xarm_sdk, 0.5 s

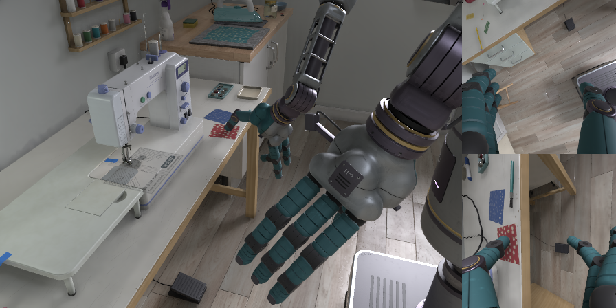R 770 -229 709, 57 -35 -75, -80 0 -60, 147, tips 0 -90 232, 37 164 206, 0 85 235, -37 164 206. L 446 505 987, 38 0 -92, -43 -88 -18, 202, tips 0 120 232, 37 -117 235, 0 -116 235, -37 -117 234. Camera 408 1013 1472, 28 -80 -53, -95 -33 0
right.set_servo_cartesian([770.3, -228.6, 709.0, -141.0, -16.1, -102.8])
right.set_gripper_position(620)
right.move_thumb(0.0, -89.9, 231.7)
right.move_index(36.8, 164.1, 206.4)
right.move_middle(0.0, 85.5, 234.6)
right.move_ring(-36.8, 164.1, 206.5)
left.set_servo_cartesian([446.0, 505.1, 987.2, -169.1, -20.0, -29.8])
left.set_gripper_position(850)
left.move_thumb(0.0, 119.6, 231.8)
left.move_index(36.8, -116.9, 234.6)
left.move_middle(0.0, -116.3, 235.0)
left.move_ring(-36.8, -116.6, 234.2)

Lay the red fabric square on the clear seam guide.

right.set_servo_cartesian([733.4, -230.6, 706.2, -141.6, -16.4, -102.8])
right.set_gripper_position(556)
right.move_thumb(0.0, -85.0, 232.4)
right.move_index(36.9, 164.8, 206.8)
right.move_middle(0.0, 86.0, 234.4)
right.move_ring(-36.9, 164.8, 206.8)
left.set_servo_cartesian([446.1, 504.9, 987.4, -169.1, -20.0, -29.8])
left.move_index(36.9, -116.9, 234.5)
left.move_middle(0.0, -116.2, 235.1)
left.move_ring(-36.9, -116.7, 234.2)
